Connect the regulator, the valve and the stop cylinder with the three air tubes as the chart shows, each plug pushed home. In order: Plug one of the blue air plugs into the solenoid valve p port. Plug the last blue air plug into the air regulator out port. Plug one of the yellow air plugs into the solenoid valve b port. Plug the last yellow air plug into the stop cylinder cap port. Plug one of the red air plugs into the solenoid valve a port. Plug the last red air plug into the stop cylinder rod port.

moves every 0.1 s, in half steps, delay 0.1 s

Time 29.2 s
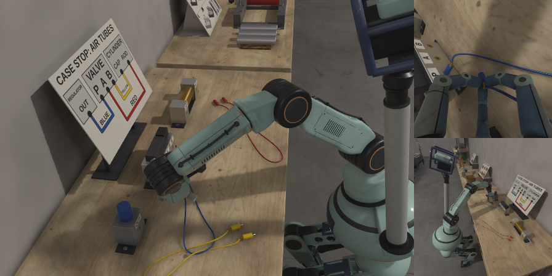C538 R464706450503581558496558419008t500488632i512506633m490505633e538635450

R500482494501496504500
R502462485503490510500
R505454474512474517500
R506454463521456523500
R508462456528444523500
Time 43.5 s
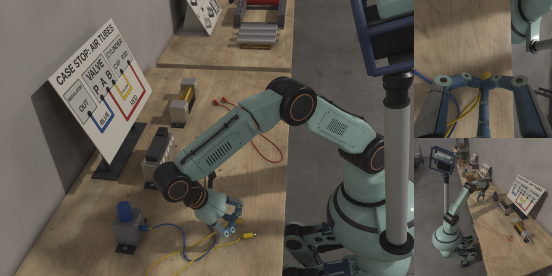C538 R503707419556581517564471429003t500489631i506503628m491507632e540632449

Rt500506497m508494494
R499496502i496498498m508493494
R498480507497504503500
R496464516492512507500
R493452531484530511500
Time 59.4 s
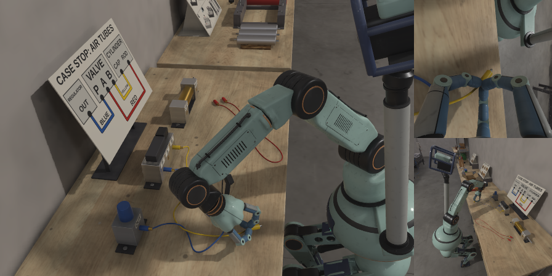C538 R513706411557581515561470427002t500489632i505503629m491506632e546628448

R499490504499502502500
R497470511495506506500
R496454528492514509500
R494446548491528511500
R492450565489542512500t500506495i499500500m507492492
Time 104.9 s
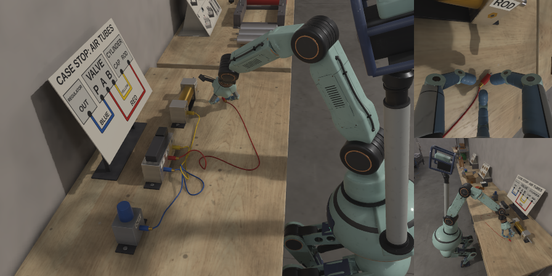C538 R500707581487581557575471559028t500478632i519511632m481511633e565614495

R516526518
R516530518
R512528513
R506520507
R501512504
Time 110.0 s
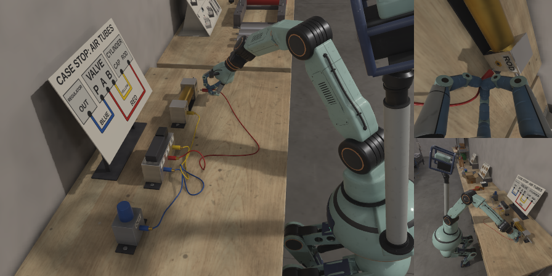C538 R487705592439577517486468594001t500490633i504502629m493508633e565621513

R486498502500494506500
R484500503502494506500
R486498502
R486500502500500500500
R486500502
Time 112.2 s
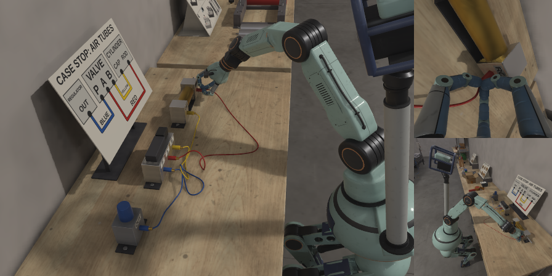C538 R481705593436575516484467593001t500489633i504502629m492507634e563624515

R508490498t500488500i514509504m488504500
R520480496t500489501i514508504m487505500
R526474496t500493500i509505501
R530470495i504502500m497502500
R539458492
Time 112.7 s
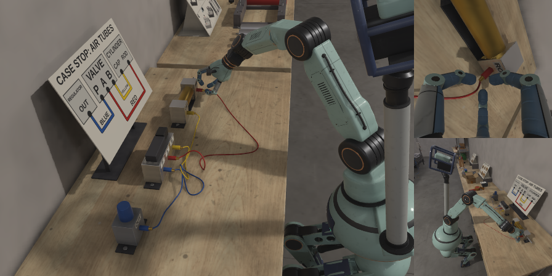C538 R485701592436575516484467593029t500478632i519511633m479511632e566620512

R551446489t500495500i505503500m497502500
R559440488t500488504i515509509m486508509
R559442488t500480512i523513514m478513514
R552448491t500468513i527516512m472516512
R541456492t500465509i531518506m469518506
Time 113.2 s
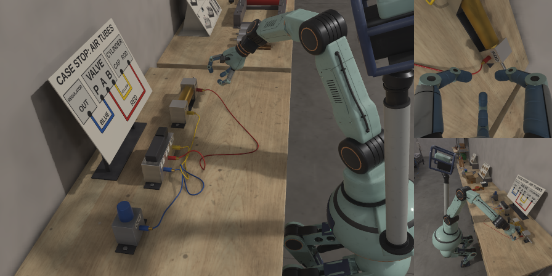C538 R501684589436575516484466593074t500457643i540523645m460523645e575612503

R528472496t500465505i531518502m469518502
R514486498t500477501i522512500
Rt500484499i512507499
hold
R500500500
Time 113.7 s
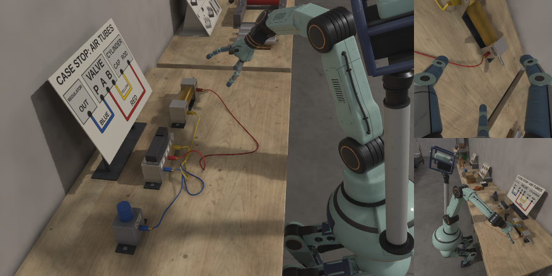C538 R505680588436575516484467593142t500419647i571541647m429541647e576611501

Rt500499500
hold
hold
hold
hold
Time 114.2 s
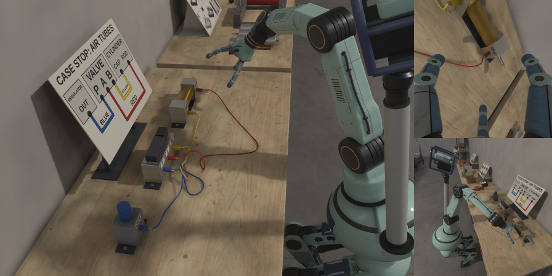C538 R505680588436575516484467593142t500418646i571541646m429541647e576611501

hold
hold
hold
hold
hold
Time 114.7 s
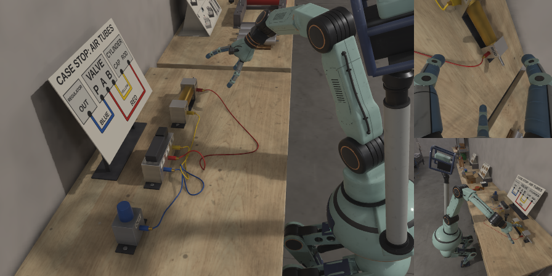C538 R505680588436575515484467593142t500418646i571541646m429541647e576611501

done
